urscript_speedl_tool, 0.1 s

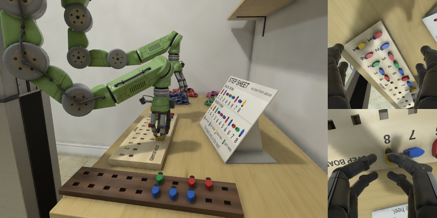R -7 310 769, 0 100 0, 30 0 96, 17, tips 19 -16 146, 18 16 146, -18 16 146, -18 -16 146. L 53 191 1116, 0 100 0, 74 0 -68, 126, tips 18 74 147, 18 -74 147, -18 -74 147, -18 74 147. Base. Camera 379, 0 27 96, 100 -1 0

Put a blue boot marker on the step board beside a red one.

speedl(in_tool([-0.135, -0.168, -0.018, -0.01, 0.00, 0.97]), a=5) # right
rq_move(219) # right
set_thumb([0.000, 0.000, 0.000]) # right
set_index([0.000, 0.000, 0.000]) # right
set_middle([0.000, 0.000, 0.000]) # right
set_ring([0.000, 0.000, 0.000]) # right
speedl(in_tool([0.000, 0.000, 0.000, 0.00, 0.00, 0.00]), a=5) # left
rq_move(0) # left
set_thumb([0.000, 0.000, 0.000]) # left
set_index([0.000, 0.000, 0.000]) # left
set_middle([0.000, 0.000, 0.000]) # left
set_ring([0.000, 0.000, 0.000]) # left
set_base([0.000, 0.000, 0.00])
